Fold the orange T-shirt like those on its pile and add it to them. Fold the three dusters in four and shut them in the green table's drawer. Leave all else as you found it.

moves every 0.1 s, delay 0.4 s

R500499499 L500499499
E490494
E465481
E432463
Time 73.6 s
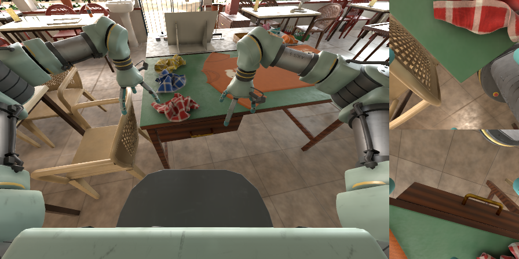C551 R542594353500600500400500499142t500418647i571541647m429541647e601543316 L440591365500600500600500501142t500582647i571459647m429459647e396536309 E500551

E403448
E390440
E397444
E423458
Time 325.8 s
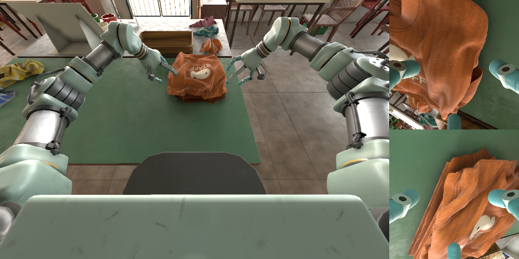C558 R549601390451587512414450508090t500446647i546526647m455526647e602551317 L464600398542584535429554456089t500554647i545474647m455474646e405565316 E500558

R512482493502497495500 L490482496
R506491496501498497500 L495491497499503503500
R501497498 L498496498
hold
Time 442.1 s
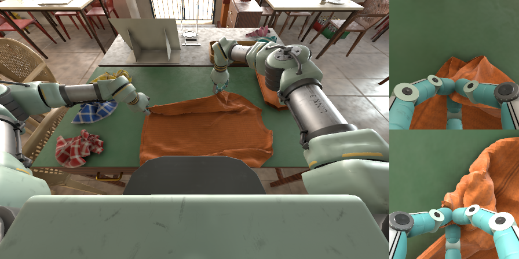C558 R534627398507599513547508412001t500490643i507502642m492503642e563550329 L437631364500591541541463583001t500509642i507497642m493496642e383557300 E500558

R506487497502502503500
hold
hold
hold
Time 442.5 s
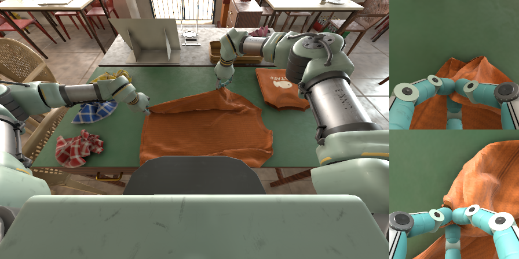C558 R537618397502598519541517410001t500490643i507502642m492503642e574543328 L437631364500591541541463583001t500509642i507497642m493496642e382557300 E500558

hold
hold
R501498499
R501498500
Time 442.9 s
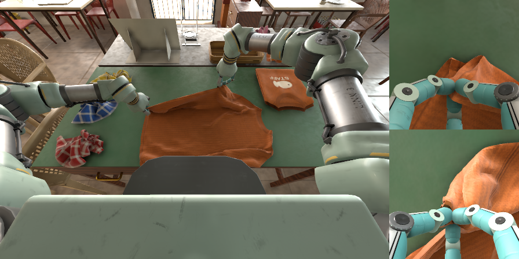C558 R538615397499598521539519410001t500490643i507502642m492503642e577542327 L436632364500591541541463583001t500509642i507497642m493496642e382557300 E500558

hold
R500499500
hold
hold
R501499498
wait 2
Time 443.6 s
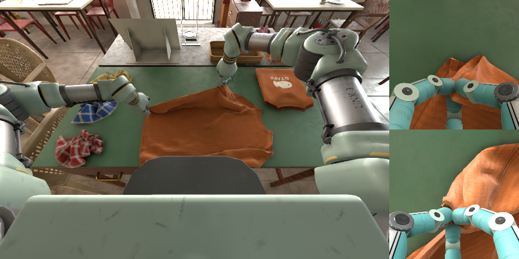C558 R538615397499598521539519410001t500490643i507502642m492503642e576542327 L437631364500591541541463583001t500509642i507497642m493496642e382557300 E500558

hold
R501492495 L500494506
R501486492 L500490513
R501480489 L500486519
R501478488 L500486520
R501478488 L500486520
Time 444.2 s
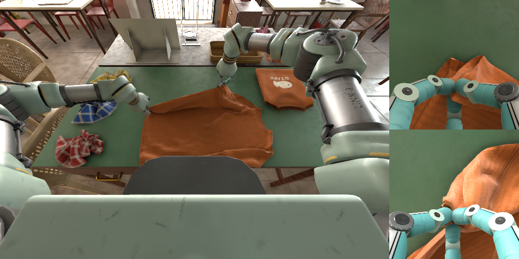C558 R538615397499598521539519410001t500490643i507502642m492503642e576542327 L436631364500591541541463583001t500509642i507497642m493496642e382557300 E500558

R501479489 L500486519
R501485491 L500489514
hold
R501496497
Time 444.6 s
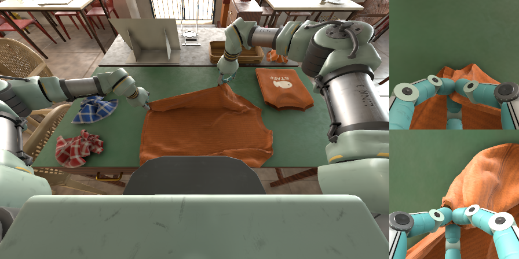C558 R538609394499598521539519410001t500490643i507502642m492503642e580537326 L436628371500591541541463583001t500509642i507497642m493496642e385555302 E500558

hold
hold
hold
hold
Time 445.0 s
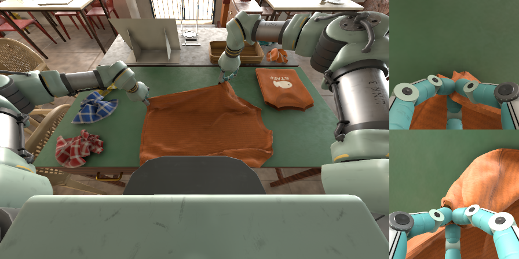C558 R538605392499598521539519410001t500490643i507502642m492503642e581534325 L436625375500591541541463583001t500509642i507497642m493496642e386554304 E500558

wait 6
R501498493 L501499497
R501499486 L501499495
R502500477 L500500491
R502502470 L500500489
R502504466 L500501487
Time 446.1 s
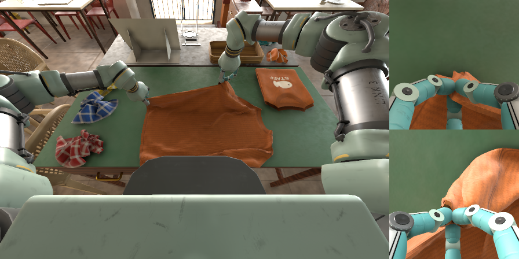C558 R538605392499598521539519410001t500490643i507502642m492503642e581534325 L436625375500591541541463583001t500509642i507497642m493496642e386554304 E500558

R502506465 L500501487
R502508467 L500502487
R502509468500501500500 L500503488
R502510470501502500500 L501504488
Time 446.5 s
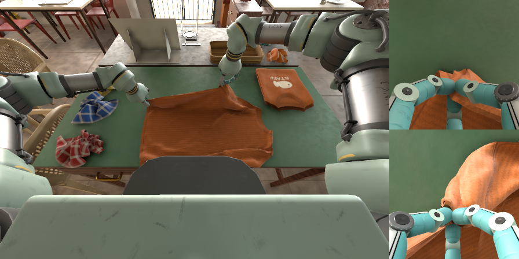C558 R538606385499598521539519410001t500490643i507502642m492503642e586533323 L436626373500591541541463583001t500509642i507497642m493496642e385554303 E500558

R502511471503503501500 L501504488
R502514473504504501500 L500504487
R502517474506506502500 L500505487
R501520475506506502500 L500506487
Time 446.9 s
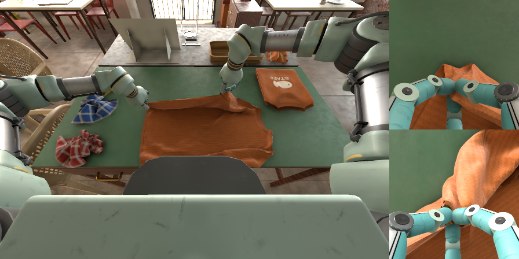C558 R539609375500598521538520410001t500490643i507502642m492503642e592532321 L436627369500591541541463583001t500509642i507497642m493496642e383554301 E500558

R501522476507507503500 L500508488
R501524477507507502500 L500508488
R502527477507507502500 L500509488
R502529479507507502500 L501509488
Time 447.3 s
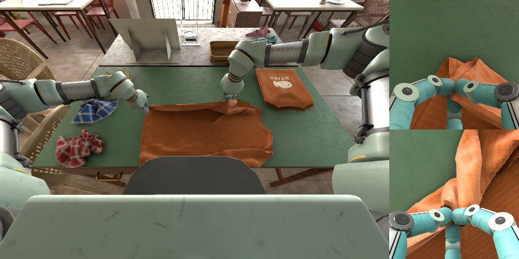C558 R539614367500597526534525409001t500490643i507502642m492503642e597534319 L436629365500591541541463583001t500509642i507497642m493496642e382555300 E500558

R502530480507507503500 L500510488
R501527484506506503500 L500509490
R501521488505504502500 L500507492
R500513492
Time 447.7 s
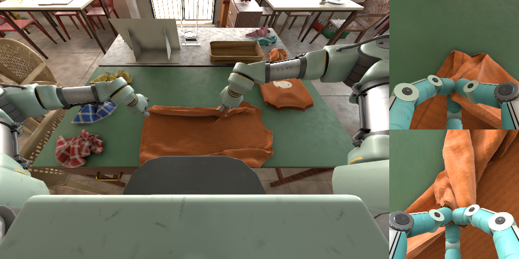C558 R540622360500594534526533409001t500490643i507502642m492503642e601539318 L436632362500591541541463583001t500509642i507497642m493496642e381557298 E500558

R500506496502501500500
R500501498
hold
hold
